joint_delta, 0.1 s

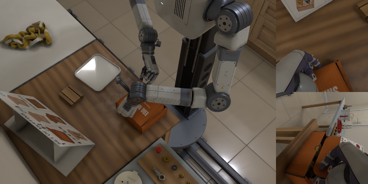R joints -18 37 -58 121 -20 -31 -27, 247 -29 876, 66 1 -75, -2 100 -1, 9, tips 15 30 124, 15 65 126, 6 43 74, -10 40 66, -21 39 59. L joints 12 17 -44 98 26 -78 58, 382 9 858, -48 -36 -80, -85 -3 52, 52, tips 16 -1 124, 15 -91 126, 7 -44 75, -9 -40 66, -21 -39 60. Torso joints 877. Base. Camera 830 613 2164, -34 -41 -85, -76 65 0

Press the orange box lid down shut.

R491493505474485528506502t500500501i499504501m500500499r500500500l500500500 L467513486533436548515497t499500500i501505501m500500500r500499500l500500500 B500500500
